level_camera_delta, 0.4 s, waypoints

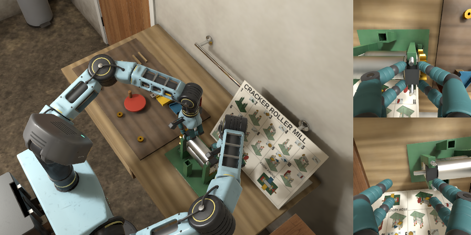R 167 1081 565, 0 100 0, -51 0 86, 66, tips 19 -41 131, 19 41 131, -19 40 131, -19 -40 131. L 44 1122 710, 1 100 -1, -58 2 81, 17, tips 19 16 130, 19 -17 130, -19 -16 130, -19 17 130. Base. Camera 2119, 0 82 57, 100 1 0

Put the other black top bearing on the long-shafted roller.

R500500500500500500499t500500500i500500500m500500500r500499500 L499500499500500500511t500506500i500494500m500494500r500506500 B500500500
